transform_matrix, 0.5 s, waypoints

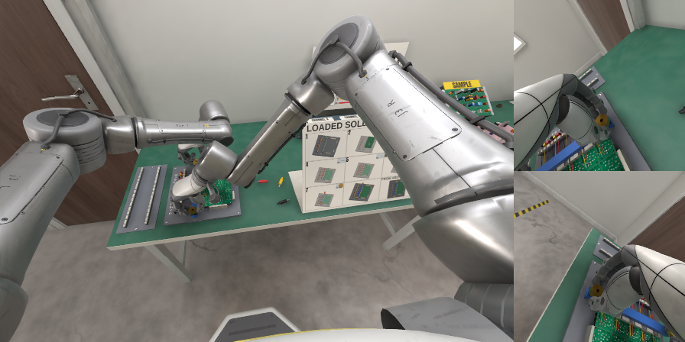R 486 143 45, 1 -1 -100, 10 100 -1, 21, tips 15 32 135, 26 69 135, 7 69 135, -11 44 71. L 707 144 46, 1 -1 -100, -8 -100 1, 22, tips 15 -31 135, 26 -68 135, 7 -69 135, -11 -43 71. Base. Camera 134 -12 600, 65 -10 -75, -15 -99 0
right matrix: -0.995 0.095 0.010 0.486 0.095 0.995 -0.007 0.143 -0.010 -0.006 -1.000 0.045; gripper: 0.021; thumb: 0.015 0.032 0.135; index: 0.026 0.069 0.135; middle: 0.007 0.069 0.135; ring: -0.011 0.044 0.071
left matrix: 0.996 -0.083 0.008 0.707 -0.083 -0.996 -0.015 0.144 0.009 0.014 -1.000 0.046; gripper: 0.022; thumb: 0.015 -0.031 0.135; index: 0.026 -0.068 0.135; middle: 0.007 -0.069 0.135; ring: -0.011 -0.043 0.071
base: 0.000 0.000 0.000

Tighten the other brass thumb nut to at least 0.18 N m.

right matrix: -0.881 0.473 0.001 0.487 0.473 0.881 -0.001 0.144 -0.001 -0.001 -1.000 0.046; gripper: 0.004; thumb: 0.016 0.044 0.131; index: 0.025 0.065 0.133; middle: 0.007 0.063 0.133; ring: -0.011 0.044 0.068
left matrix: 0.885 -0.466 0.004 0.707 -0.466 -0.885 0.000 0.145 0.003 -0.002 -1.000 0.045; gripper: 0.004; thumb: 0.016 -0.041 0.132; index: 0.025 -0.064 0.134; middle: 0.007 -0.064 0.134; ring: -0.011 -0.044 0.067
